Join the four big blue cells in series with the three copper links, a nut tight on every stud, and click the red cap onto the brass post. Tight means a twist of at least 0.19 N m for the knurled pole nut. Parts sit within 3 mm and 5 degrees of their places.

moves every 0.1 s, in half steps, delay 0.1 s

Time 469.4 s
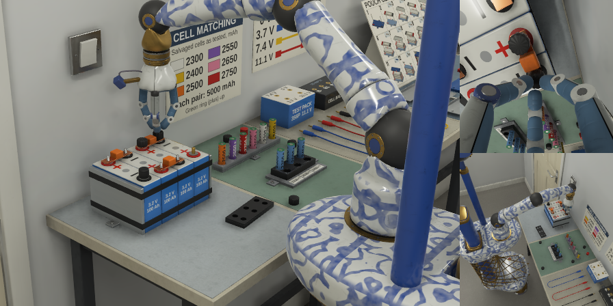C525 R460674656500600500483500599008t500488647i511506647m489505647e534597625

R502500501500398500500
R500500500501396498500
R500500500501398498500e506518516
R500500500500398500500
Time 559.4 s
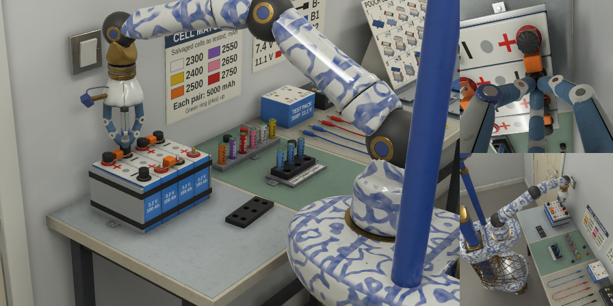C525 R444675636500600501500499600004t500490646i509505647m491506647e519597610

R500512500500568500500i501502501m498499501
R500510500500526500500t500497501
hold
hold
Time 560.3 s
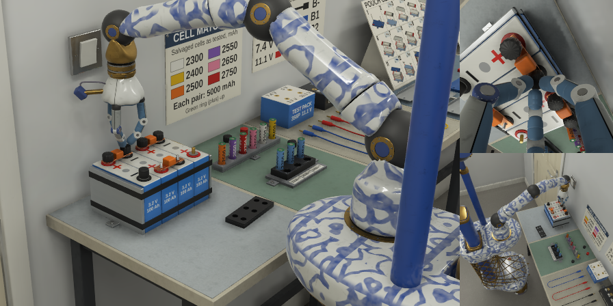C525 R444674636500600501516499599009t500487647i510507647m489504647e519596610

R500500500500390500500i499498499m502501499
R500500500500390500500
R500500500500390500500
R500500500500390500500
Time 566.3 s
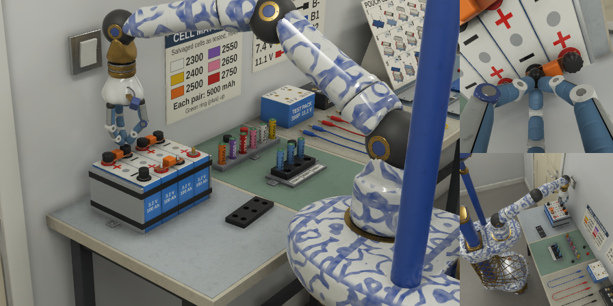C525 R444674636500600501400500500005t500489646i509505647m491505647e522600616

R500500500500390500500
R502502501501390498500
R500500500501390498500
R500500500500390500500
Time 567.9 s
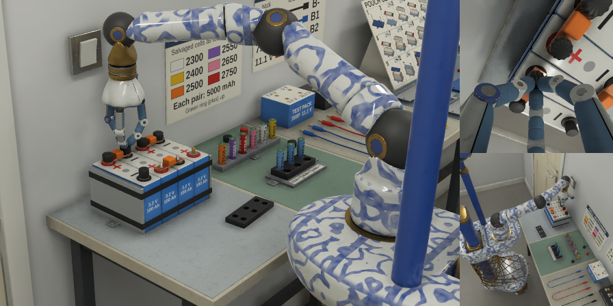C525 R444676636500600500570500428005t500489646i509505646m491505646e524608624

R500510500500612500500m500500501e500494496
R499510502500612500500t500500501
R499510502500614500500
R500512500500614500500i500501501m499501501
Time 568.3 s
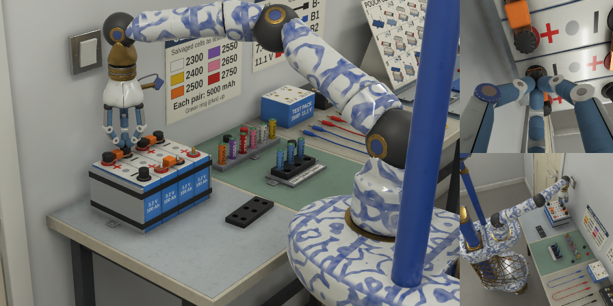C525 R444676636500600501495501400004t500490646i509505646m492505646e524606623

R500512500498612499500
R500512500497612501500m498500501
R500512500500612500500e497494493
R500512500500612500500t500499501
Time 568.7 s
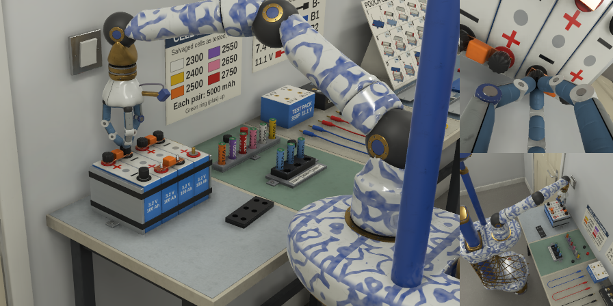C525 R444676636500600501423500436004t500490646i509505646m491505647e523603620

R500512500498614499500i501501501
R500512500497614501500t500498501
R500512500500612500500m498500501
R500512500500612500500
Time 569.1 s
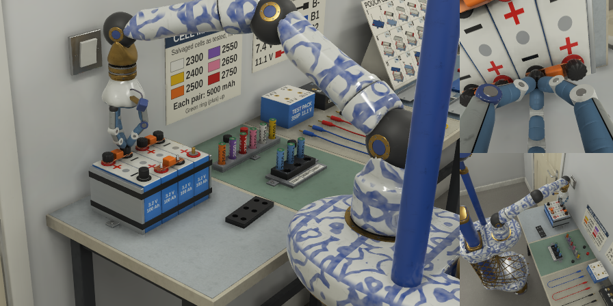C525 R444676636500600501401500513004t500490646i509505647m491506647e522600617

R498512499498614499500
R500512500498614499500t500497501m497500501e495498490
R500512500500612500500e496496491
R500512500500612500500
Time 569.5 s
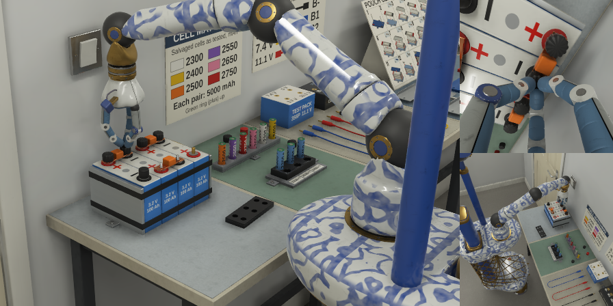C525 R444676636500600500435500576004t500490646i509505646m491506646e521599614

R500512500500612500500i502501501
R500512500500614500500
R500512500500606500500m497500501
R500510500500568500500
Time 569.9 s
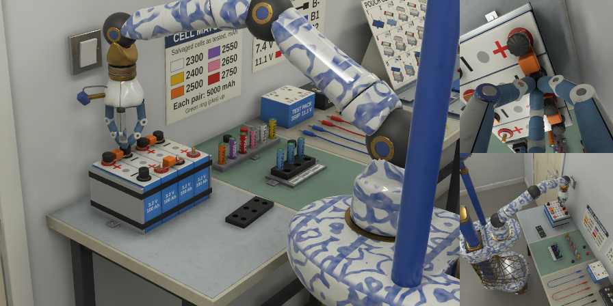C525 R444676636500600500510500599004t500490646i509505646m491505646e519597611

Rt500497501
Rt500496502
hold
Ri502501502m496500502
R500500500
R500492500498496499500
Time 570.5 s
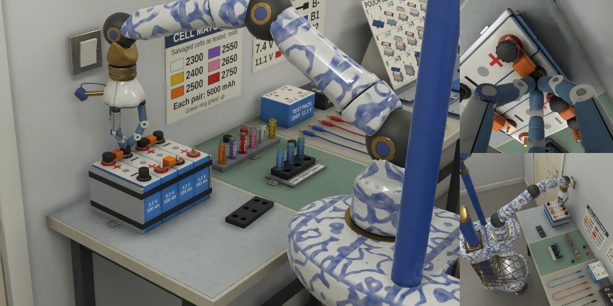C525 R444676636500600501529500596005t500489646i509505647m491505646e519596609

R500490500500460500500t500498501
R500494500500422500500t500502499i500500499m501500499
R500498500500404500500m503500499e507510519
R499500502500400500500i499500499
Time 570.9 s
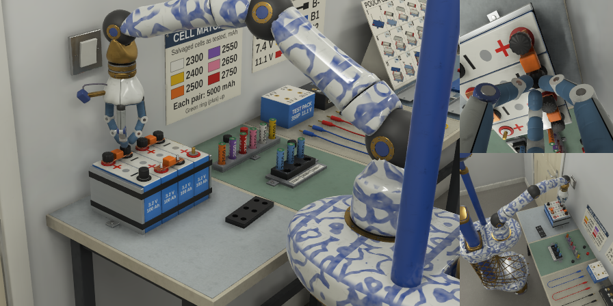C525 R444675636500600500491500600008t500487647i510506647m489505647e519596610

R500500500500398500500
R500500500500398500500t500501500
R500500500500400500500
R500500500500406500500
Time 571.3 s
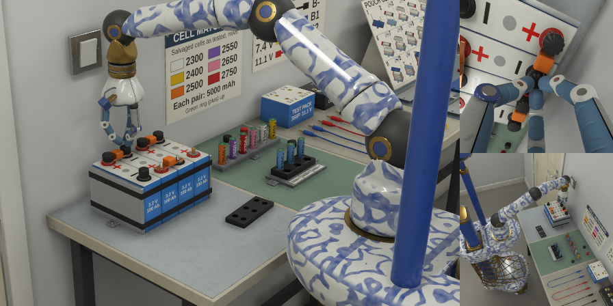C525 R444675636500600500425500566006t500489647i510506647m491505647e521598613

R500510500500440500500
R500520500500486500500
R500516500500540500500e498504503
R500512500500580500500
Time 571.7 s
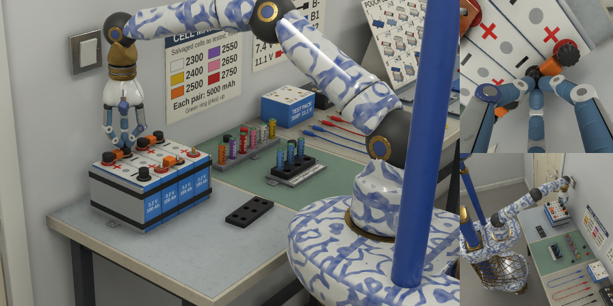C525 R444676636499600500408499540005t500490647i510506647m491506647e521599615

R500512500498598499500i499499500
R500512500498604499500
R500512500500604500500t500499500
R500512500500604500500
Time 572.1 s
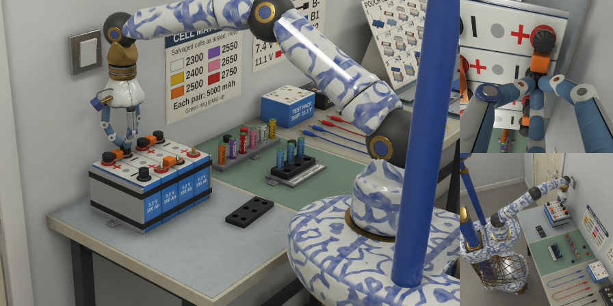C525 R444676636499600500465500594005t500490646i510506647m491506647e520597612

R500512500498604499500m499499500
R499512497498598499500e492500490
R499512497501562498500
R501512498500524500500
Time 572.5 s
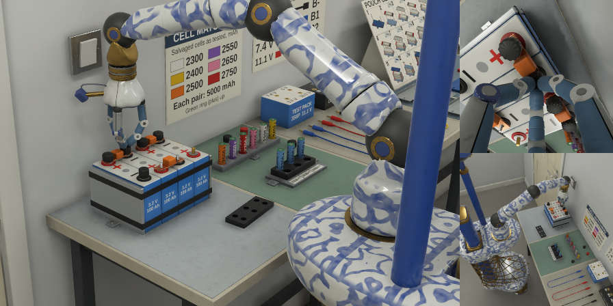C525 R444676636500600500525500597005t500490646i509505646m491506646e519597610

Rt500499501
hold
R499508497t500495501i503503500m495501501
R498500499t500488501i509506501m489504501
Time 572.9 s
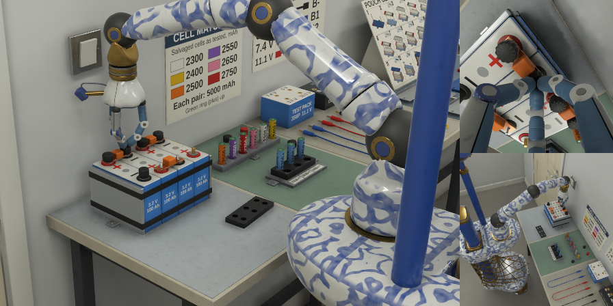C525 R444676636499600501530500596004t500490646i509505646m491506646e519596609

R500492500499494497500t500483501i512509501m485507501
R501490498501456498500t500489501i511507501m486507501
R501494498500416500500t500498500i504502500m495503500
R502498501500398500500i500499500m501500500
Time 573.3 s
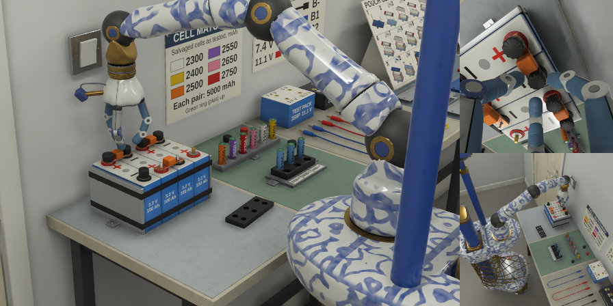C525 R444675636500600500498500600034t500475647i521513647m477512647e520597610

R499500502500394500500m504499500
R500500500500394500500t500502500
R500500500500394500500e508512521
R500500500500394500500
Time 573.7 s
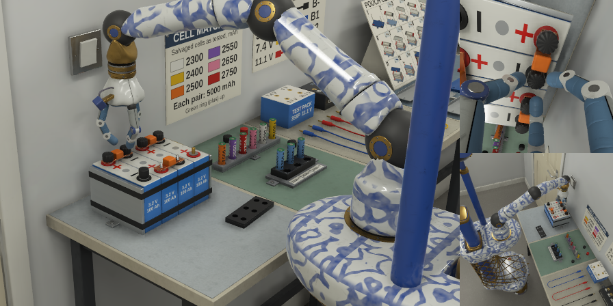C525 R444675636500600501427500568028t500478647i519511647m481511647e521598614

R500500500500392500500
R500500500501392498500
R500500500501394498500
R500500500500394500500
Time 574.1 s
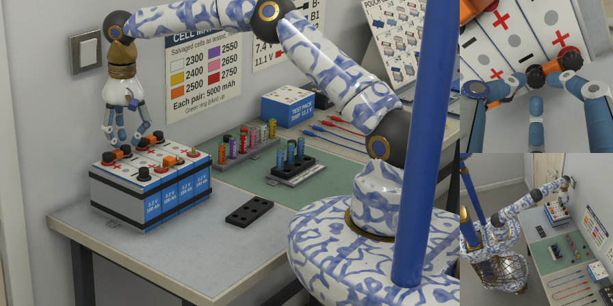C525 R444675636500600501400500495028t500478647i519511647m481511647e522600617

R500500500500394500500e507514519
R502500501500394500500
R500502500501400498500
R501510498501436498500
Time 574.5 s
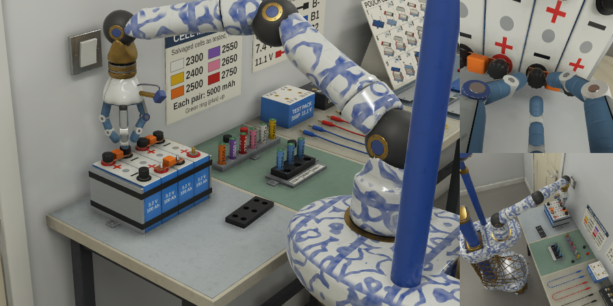C525 R444675636500600500427500432028t500478647i519511647m481511647e523602620

R501520498
R500514500
hold
R500500500
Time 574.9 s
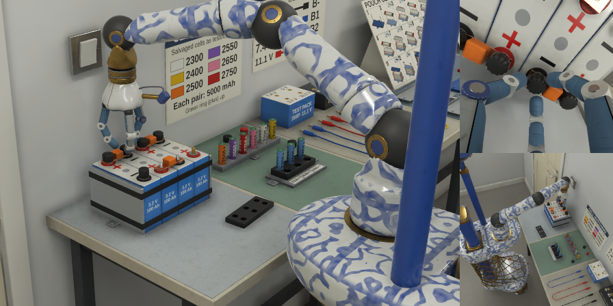C525 R444678636500600501441501420028t500478647i519511647m481511647e523604621

Rt500504500i497498500m503498500
Rt500509500i492496500m508496500
Rt500506500i490495500m510494500
Rt500502499i498499499m501499499
Rt500512493i486492491m514492491
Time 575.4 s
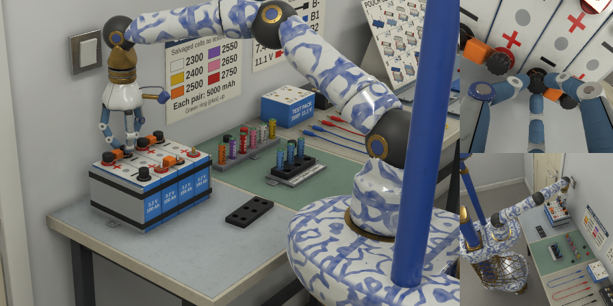C525 R444678636500600501440501420020t500482648i516509648m484509648e523604621

Rt500522487i474485481m525485481
Rt500528482i467481473m532481474
Rt500524486i470484478m528484479
Rt500521487i471485478m528485478
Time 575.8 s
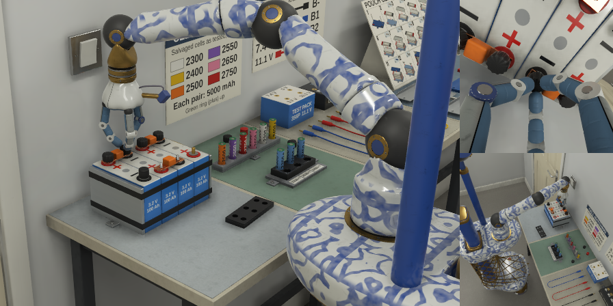C525 R444677636500600501440501420010t500488644i513506645m487506645e523604621

Rt500522486i471484477m529484477
Ri470483476m530484476
R500506500500506500500
R500506500500538500500
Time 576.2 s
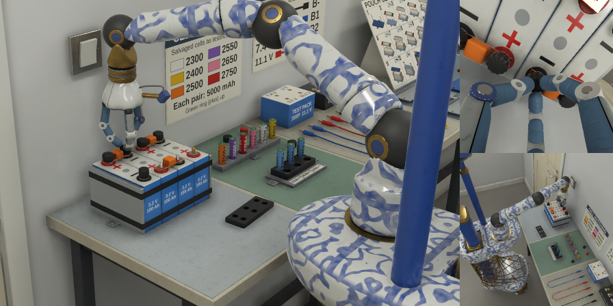C525 R444677636500600501440501420010t500488644i512506645m487506645e523604621

R500506500500574500500
R500506500500592500500
R500506500500592500500e497496493
R500506500499582502500
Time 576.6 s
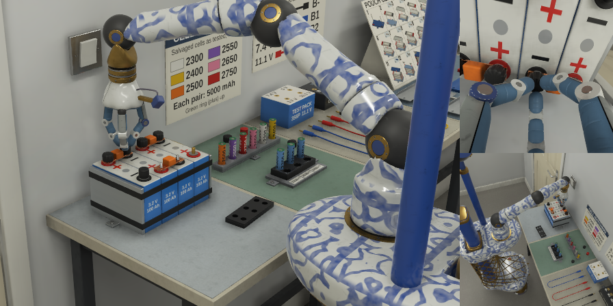C525 R444677636500600501408500461010t500488644i513506645m488507645e522602618

R500506500499570502500
R501506498500566500500
R499506497498564499500
R499506497498564499500
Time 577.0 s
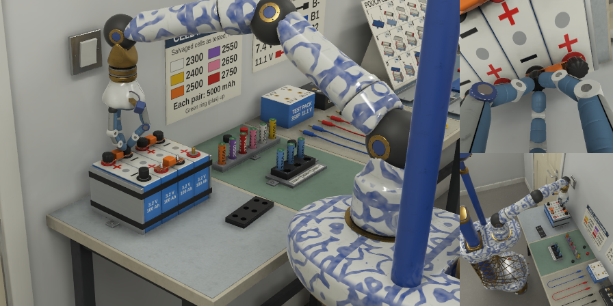C525 R444677636500600500400500506010t500489644i515503645m491509645e522601617

R499506497500562500500
R498500499500482500500
hold
hold
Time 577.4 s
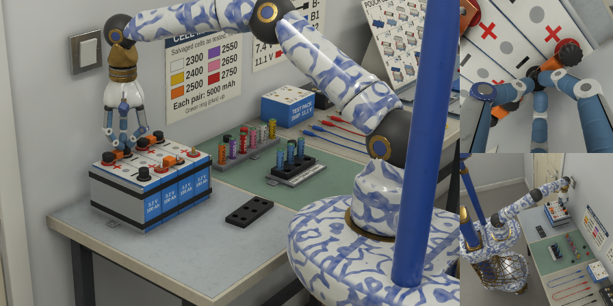C525 R444677636500600499402500522010t500488644i514502645m490509645e521600616

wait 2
Rt500521486i471487476m527482477
Rt500511493i481493487m516488488
Rt500496500i498503498m499498498
Rt500488502i507508501m490503501
Rt500487503i509509502m489504502
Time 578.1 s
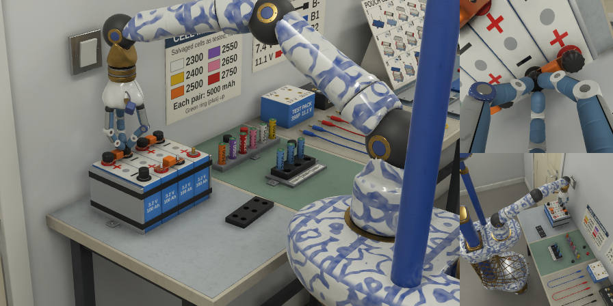C525 R444677636500600500402500521011t500487644i514503644m489508644e521600616

R502500501t500487503i508508503
Rt500496501i504505501m496502501
Rt500501500i503504501
hold
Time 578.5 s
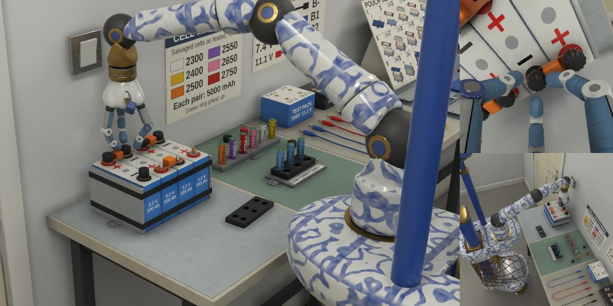C525 R444677636500600500402500521032t500474647i520511646m479512646e522600616

Ri503503501
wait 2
R505478503t500496500i506504501m497502500
R514456511502500504500
R541452533507500512500t500497500i502501500
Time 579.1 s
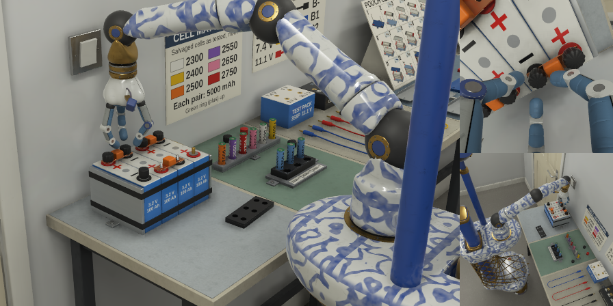C525 R445672638499600500402499521039t500473647i525515647m477513646e524597616

R570466554513500520500i499499500
R589482569520500527500e619414510
R598496572526502531500e621420497
R600508574529502528500
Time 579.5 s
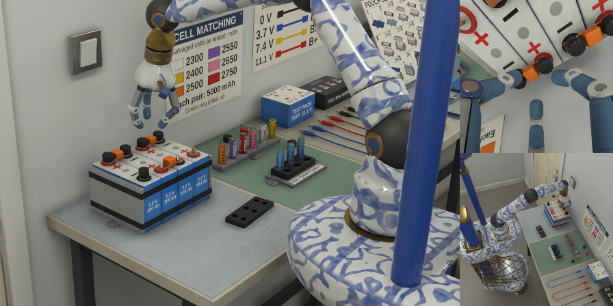C525 R462668652480597515405477520040t500472647i524515647m476514646e547580618

R600516574532502525500i500499500
R597518574532504520500
R596516573526504514500
R595516575519504503500
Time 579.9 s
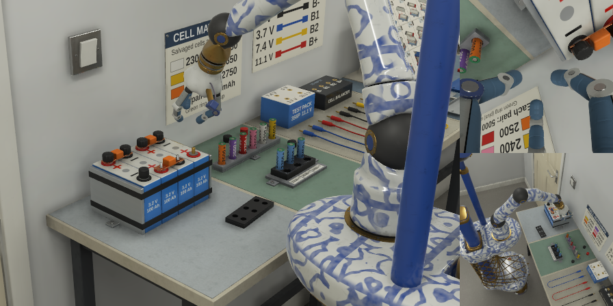C525 R483671669466587536410459515039t500472647i524514647m476514646e561570610

R595518578513506494500
R594516579506506490500
R595516578500506486500e543518537
R594514579491506480500e551532554
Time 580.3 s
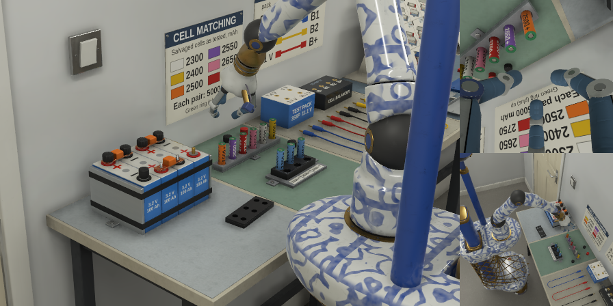C525 R502674684472586542409462516039t500472647i524514647m476514646e566570612

R593514581482506476500
R594518584473504476500
R593524581466502478500
R590532579464502482500
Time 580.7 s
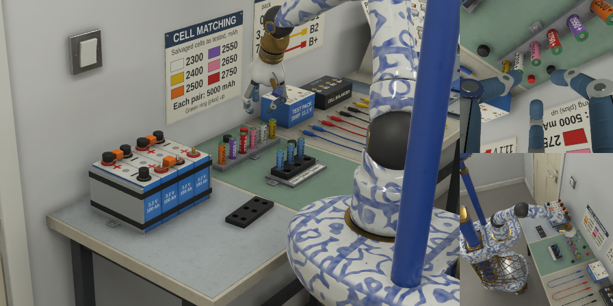C525 R523678701488595528404481523039t500472647i524514647m476514646e576580626

R586542574466502483500
R570554561471502486500
R554562546478502490500
R534564529489502495500
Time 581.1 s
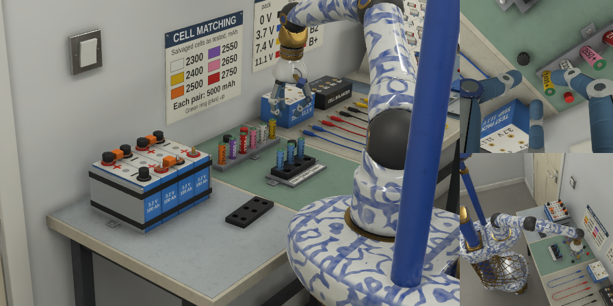C525 R539688714498600504404497526039t500472647i524514647m476514646e578600642

R516558515497502498500
R506544506
R502532501501500498500
R500516500
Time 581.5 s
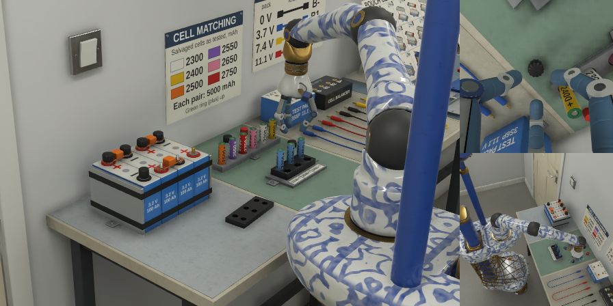C525 R543700717500600500404500527039t500472647i524514647m476514646e576612647

hold
hold
R500518496t500502500i498499500m502499500
R502536494t500504499i495498499m504498499e508514505
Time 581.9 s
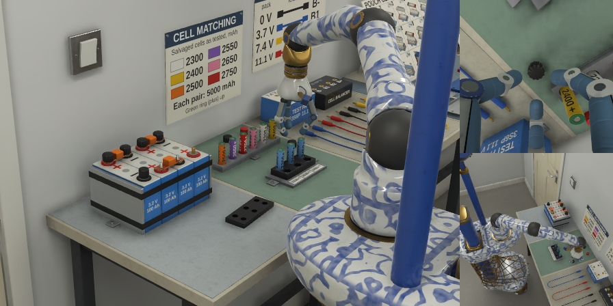C525 R543701717500600500404500527039t500472647i524514647m476514646e576613648

R502540494t500502500i498499500m501499500e509520508
R501532498
R501520498
R500506500
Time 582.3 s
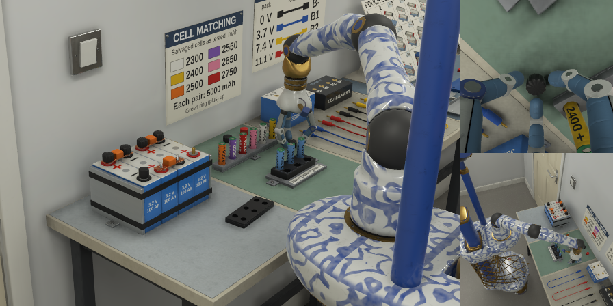C525 R543709716500600500404500527034t500475647i522512647m478513646e577617649

hold
Rt500503500i497499500m502499500
Rt500509500i493496500m507496500
Rt500512500i490494500m510494500
Rt500506500i495497500m510495500
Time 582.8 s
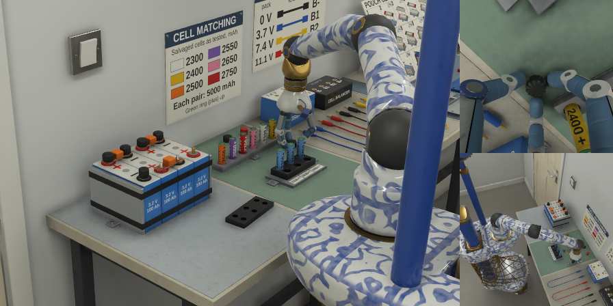C525 R543710716500600500404500527025t500480647i518510647m481511647e577617649

R500500500t500501499i498499499m501500499
Rt500506496i492495495m506496495
Rt500511494i486492491m512493492
Rt500514494i483490490m516491491
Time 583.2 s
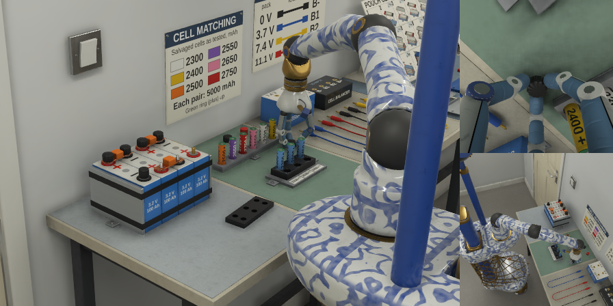C525 R543710716500600500404500527020t500483646i515509647m483509646e577617649

Rt500513494
Ri485490492
hold
hold
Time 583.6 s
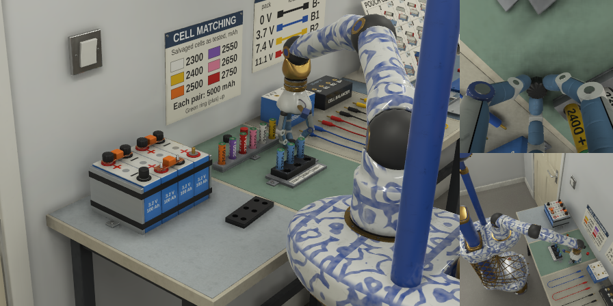C525 R543710716500600500404500527018t500484646i514509646m484509646e577617649

R500476500
R500448500
R499422497502496501500
R495402492506488502500
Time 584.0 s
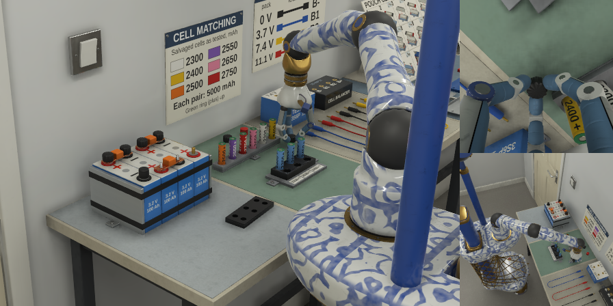C525 R543702716500600500404500527018t500484646i514509646m484509646e578611647

R487390482518476502500
R476388468528466504500
R464396449536456504500
R450412433541450503500e529390407
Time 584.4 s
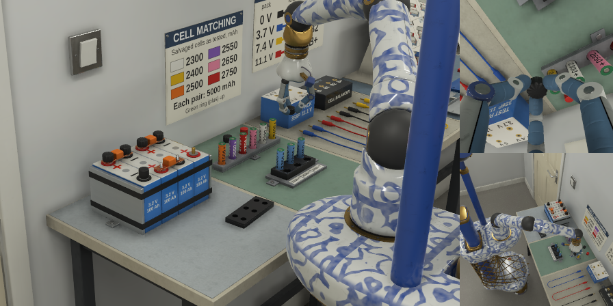C525 R540682713497599513401496511018t500484646i514509646m484509646e582595638

R437438417544446502500
R431462408542442501500
R426480400535438497500m517493492
R424494399530438491500
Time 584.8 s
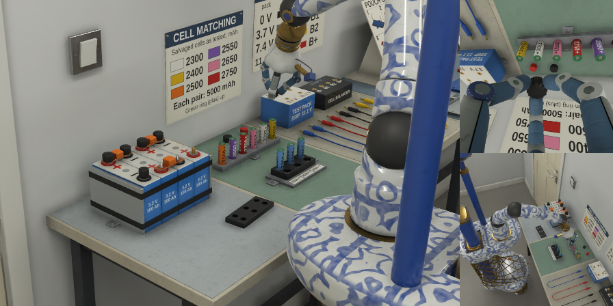C525 R525667694483589543407500464018t500484646i514509646m484509646e583570613

R425500402520438487500
R424502404512436481500
R424500407507436478500
R422500407503436476500e501506510
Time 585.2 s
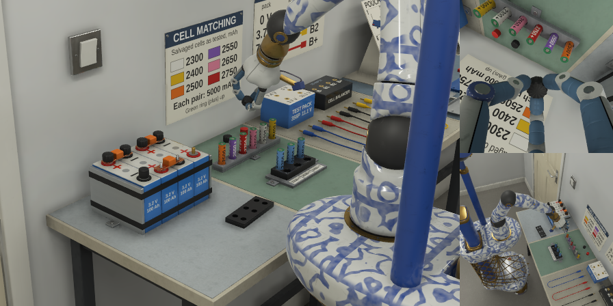C525 R509666673472585545435517426018t500484646i515509646m485510646e577565604

R423500408496438473500e505520537
R422498410489438469500e497532560
R421498409483438468500i484490491m515491492
R421500409479442465500
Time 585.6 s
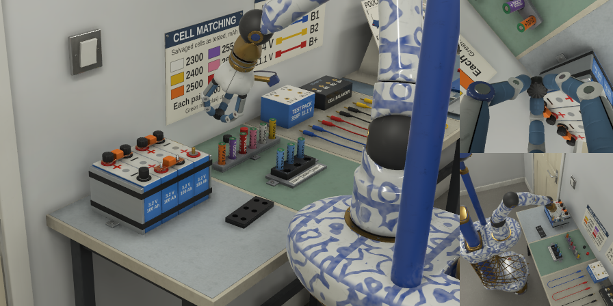C525 R492666653473592528480523405018t500484646i515509646m485510646e575570614

R421502409479446465500
R422504410478452467500
R430508417482460472500
R439512425488468478500
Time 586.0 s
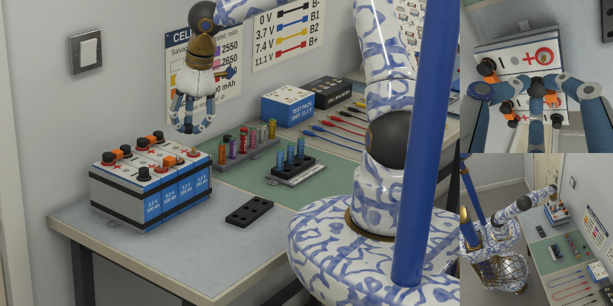C525 R477667635488599508518510402018t500484646i515509646m484509646e562579623

R452518438493478486500e428540509
R461522454495486492500
R477526473
R490524489
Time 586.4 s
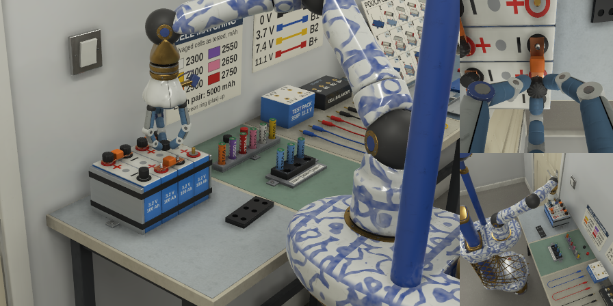C525 R466671620500600500537500407018t500484646i515509646m484509646e544589625

R498514496499500502500
hold
hold
R502500501
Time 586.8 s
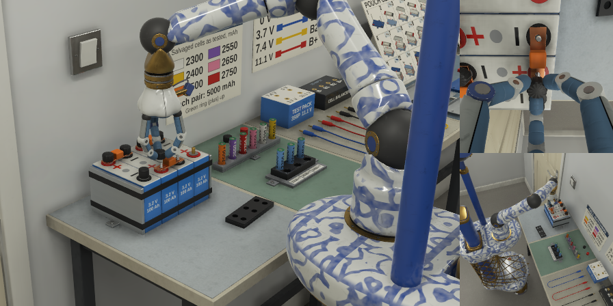C525 R465674619500600500537500407018t500484646i515509646m484509646e543590626

hold
R502504501
R503506499
R503508499
R503508499
